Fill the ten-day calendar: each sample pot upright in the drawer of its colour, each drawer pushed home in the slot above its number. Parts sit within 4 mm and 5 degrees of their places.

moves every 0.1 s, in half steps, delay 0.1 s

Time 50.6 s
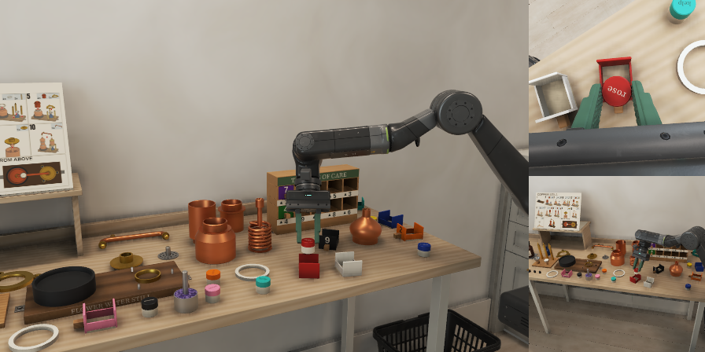C513 R528609523497587450400500506033e615527527

hold
R503514485
R503530473500498500500
R502540475
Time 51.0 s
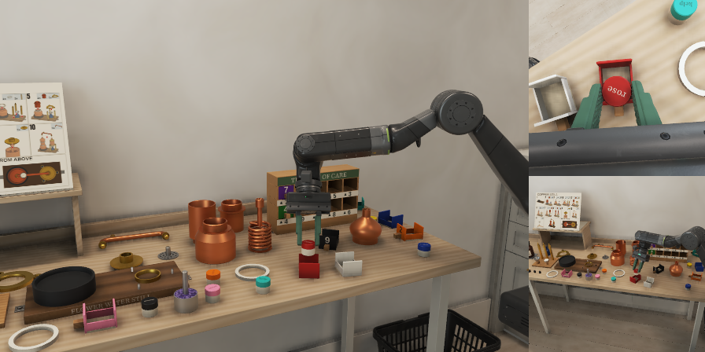C513 R528611521497587450400500506033e615527527

R500542488
R502536497
R503524499502500501510
R503512499
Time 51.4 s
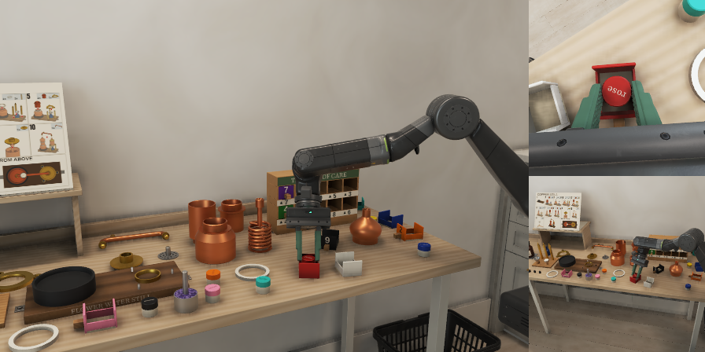C513 R528619518498587450400500505033e612529526

hold
hold
hold
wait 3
R502474508504500501500
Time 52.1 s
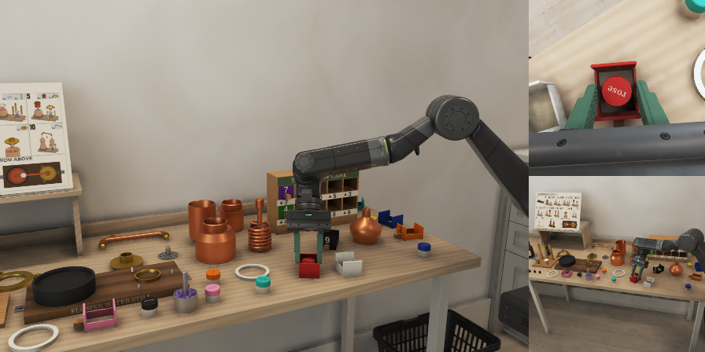C513 R528620518497587451400500505043e612530525

R503454521510500499495
R505458532520502499500
R505480539527502499491
R506500542533500498500
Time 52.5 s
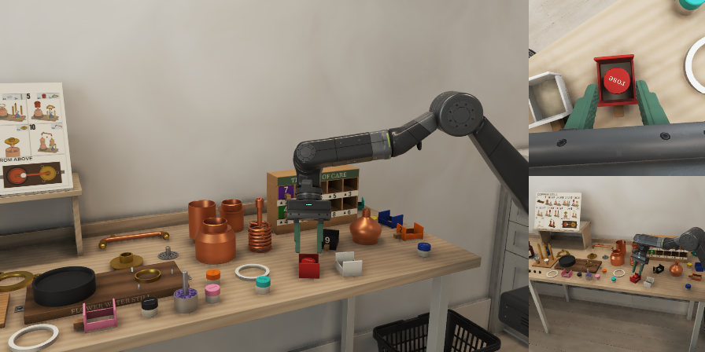C513 R528614522498591458400500506043e614527525

R505516539533500498493
R505536522522500500500
R504552505512500500500
R501550498
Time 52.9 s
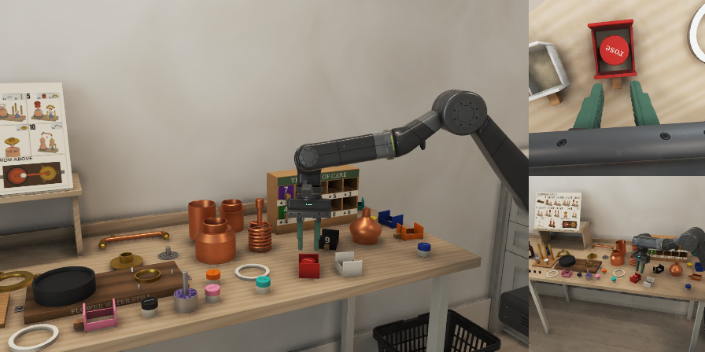C513 R529617530499597477400500506030e615527523

R501536496
R502516497
R502504497
hold
